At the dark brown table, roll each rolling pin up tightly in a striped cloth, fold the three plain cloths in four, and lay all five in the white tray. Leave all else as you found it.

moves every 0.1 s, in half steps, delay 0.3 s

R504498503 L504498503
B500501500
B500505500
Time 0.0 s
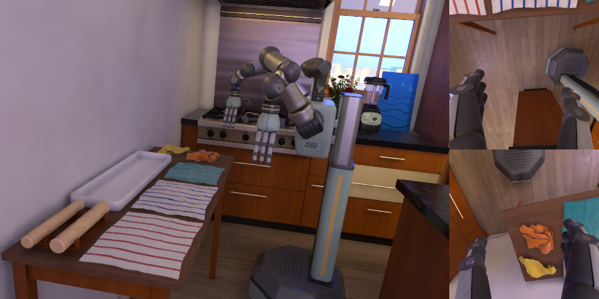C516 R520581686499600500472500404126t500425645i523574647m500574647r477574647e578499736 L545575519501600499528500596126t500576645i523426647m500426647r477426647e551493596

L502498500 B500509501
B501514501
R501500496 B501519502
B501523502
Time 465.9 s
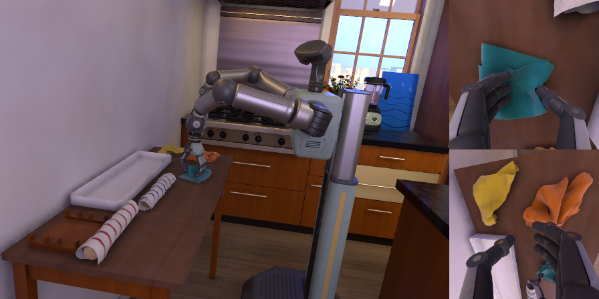C516 R468597676476597503596524487031t500475645i523523646m500523647r477523646e546515713 L475631608499600500405499530043t500531645i523470647m500470646r477471646e506528547

hold
hold
Lr500499501
L502500498
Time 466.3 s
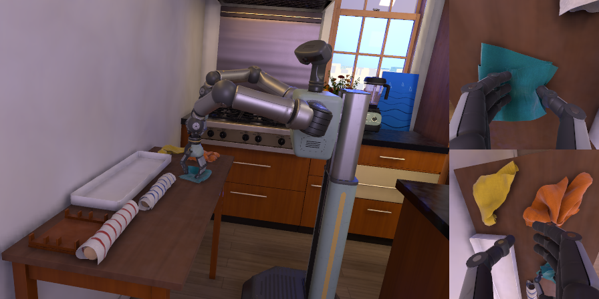C516 R468597676476597503596524487031t500475645i523523646m500523647r477523646e546515713 L475632608500600500404500530043t500531645i523470647m500470646r477471646e506529547

hold
L503502496
L505502495r500499500
L510502487500498500500
L517502478i500499500
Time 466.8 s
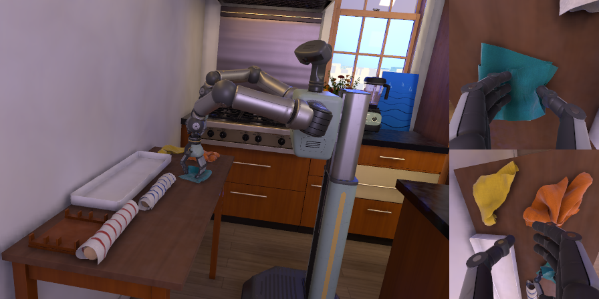C516 R468597676476597503596524487031t500475645i523523646m500523647r477523646e546515713 L475632608500600500404500530043t500531645i523470647m500470646r477470647e506529547

L524502469500496500500
L527502461500494500500
L528502455500494500500t500501500i500498501r500498500
L528502453
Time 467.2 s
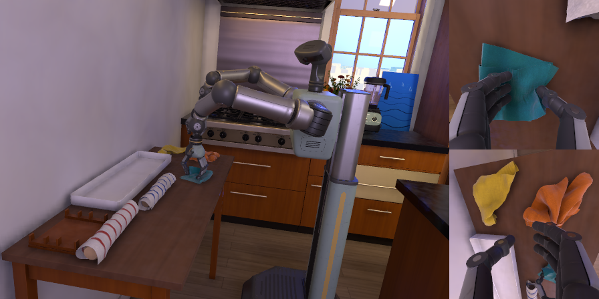C516 R468597676476597503596524487031t500475645i523523646m500523647r477523646e546515713 L478632604500600500404500528043t500531645i523471646m500470646r477471647e506528542

L529502449500496500500i500498501m500499501
L525502447500496500500
L526502443500496500500e511494447
L525502437
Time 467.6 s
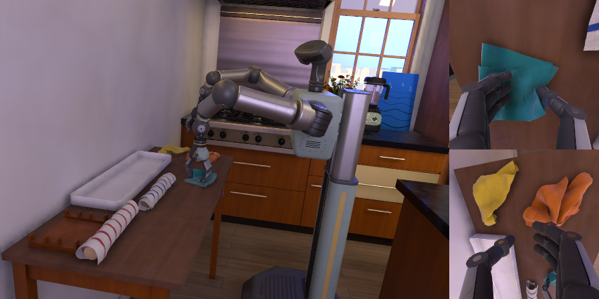C516 R468597676476597503596524487031t500475645i523523646m500523647r477523646e546515713 L483632594500600500403500524044t500532645i523471646m500470646r477470646e507528531

L523502434500496500500i500497500r500501500
L523502434
L521502436500498500500m500499500
L516502438500498500500i500498501
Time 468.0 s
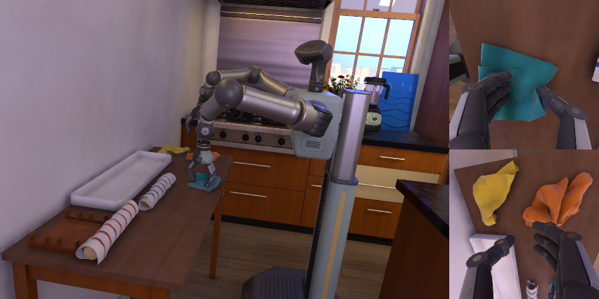C516 R468597676476597503596524487031t500475645i523523646m500523647r477523646e546515713 L488632582500600500402500521044t500532645i523470647m500470647r477469646e510527519

L514502441500496500500i500499501
L513502445
L513502447500498500500e521498460
L511502447500496500500
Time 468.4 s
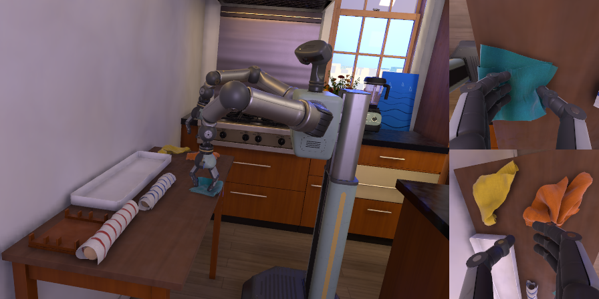C516 R468597676476597503596524487031t500475645i523523646m500523647r477523646e546515713 L491632569500600500402500519044t500532645i523469647m500470647r477470646e514527507

L509502449
L509502451500498502500
L509502451500498502500i500499500
L506502452500498500500
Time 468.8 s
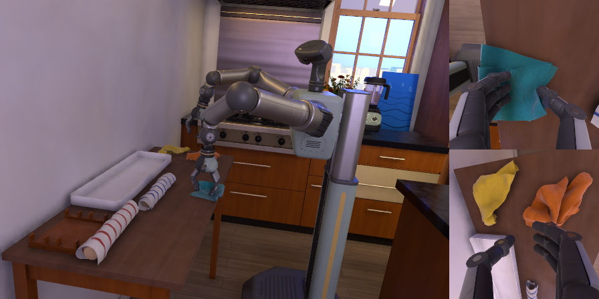C516 R468597676476597503596524487031t500475645i523523646m500523647r477523646e546515713 L493632558500600500401500517044t500532645i523469647m500470647r477470646e520527497

L504502454500498500500
L501502460
L503502476i500500501
hold
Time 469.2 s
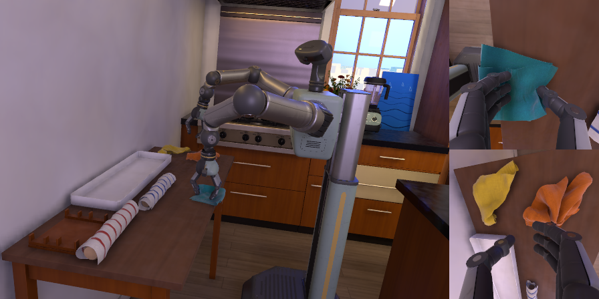C516 R468597675476597503596524487031t500475645i523523646m500523647r477523646e546515713 L493632548500600501401500515044t500532645i523470646m500470647r477470646e525528489

hold
L502490498
L502478498i500499500
L500468500
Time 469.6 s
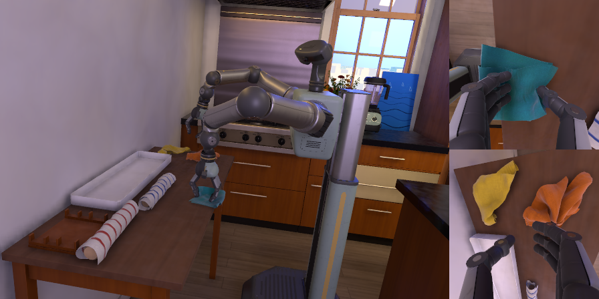C516 R468597675476597503596524487031t500475645i523523646m500523647r477523646e546515713 L494632546500600500401500515044t500532645i523470647m500470647r477470646e527528487

L500464502i500500499e503478504
L497460506m500501500
L492456511500504502500
L485454522501510504500
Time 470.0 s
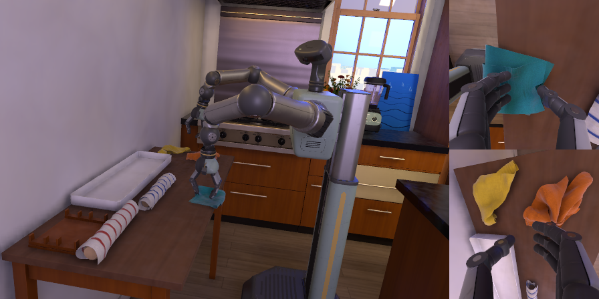C516 R468597675476597503596524487031t500475645i523523646m500523647r477523646e546515713 L493626545500600501401500515045t500532645i523469647m500470647r477470646e528525487

L478452531503514504500
L472448541505516507500
L468446546507520509500
L463442552507524509500
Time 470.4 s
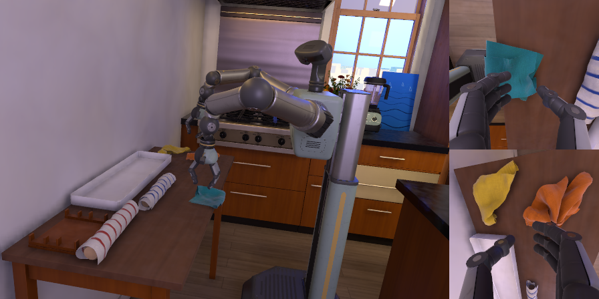C516 R468597675476597503596524487031t500475645i523523646m500523647r477523646e546515713 L490616550498600502402497521044t500532645i523470646m500470647r477470646e528520489

L461442553505524511500
L475464535503514506500
hold
L502498500
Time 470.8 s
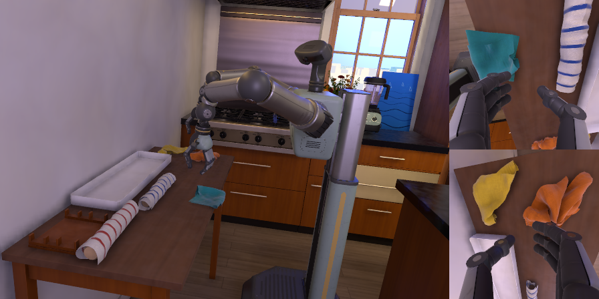C516 R468597675476597503596524487031t500475645i523523646m500523647r477523646e546515713 L481604561491599507408489537044t500532645i523470646m500470647r477470646e526515495

hold
hold
hold
L502500502
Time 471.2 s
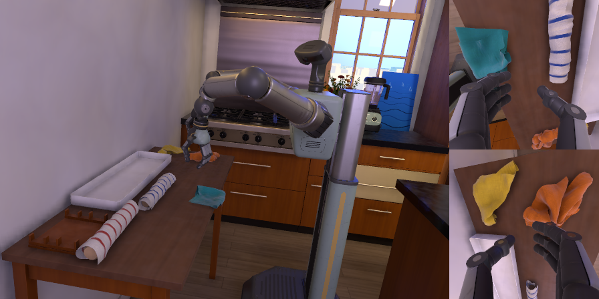C516 R468597675476597503596524487031t500475645i523523646m500523647r477523646e546515713 L480603562491599508408488538044t500532645i523470646m500470647r477470646e526514496

hold
hold
L502498500
hold
hold
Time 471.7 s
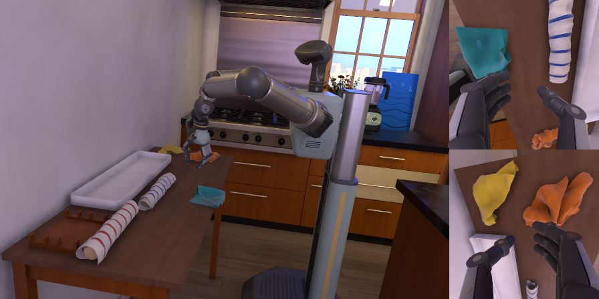C516 R468597675476597503596524487031t500475645i523523646m500523647r477523646e546515713 L480603563491599508408488538044t500532645i523470646m500470647r477470646e525514496

B498496500
B492486500
B484473500
B477462500
B474456500
B474456500
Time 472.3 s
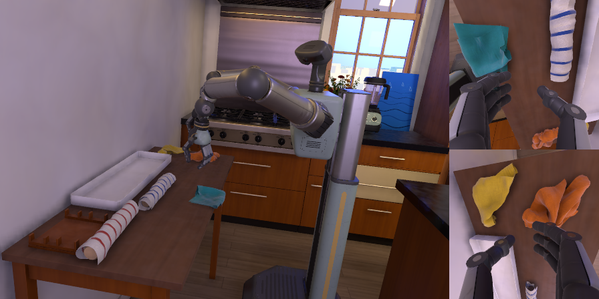C516 R471597679477597503596524487031t500475645i523523646m500523647r477523646e550515719 L483604567491599509408489538044t500532645i523470646m500470647r477470646e530514501

B477462500
B484473500
B492487500
hold
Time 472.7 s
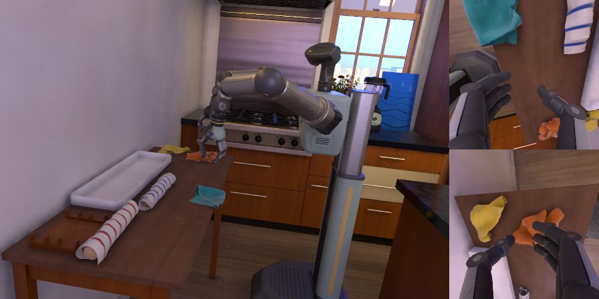C516 R487597699476597502596524486031t500475645i523523646m500523647r477523646e564515736 L498602586490599508408488538044t500532645i523470646m500470647r477470646e543514518

hold
hold
L507496505500502502500
Le499492504
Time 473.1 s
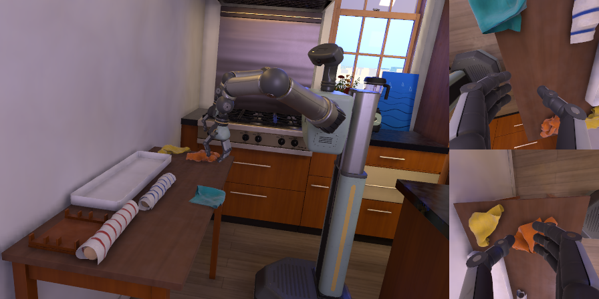C516 R488597700476597503596524487031t500475645i523523646m500523647r477523646e566515738 L500603587491599509408489538044t500532645i523470646m500470647r477470646e546515521

hold
hold
hold
hold
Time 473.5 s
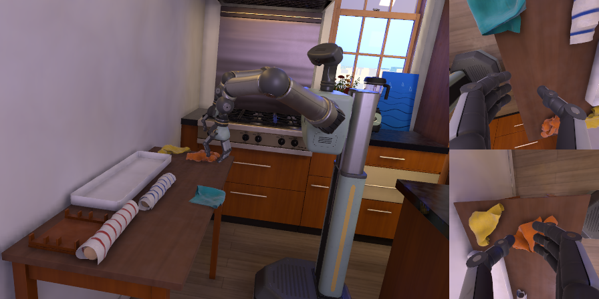C516 R489597701476597503596524487031t500475645i523523646m500523647r477523646e566515739 L500603588490599508409488539044t500532645i523470646m500470647r477470646e546513521

L494500513502508500500t500499500m500501500
L484500528502516500500t500496500i500504500m500505500r500504500
L479500534502520500500t500495500r500505500
L479502536504520501500t500495500i500505500m500505500
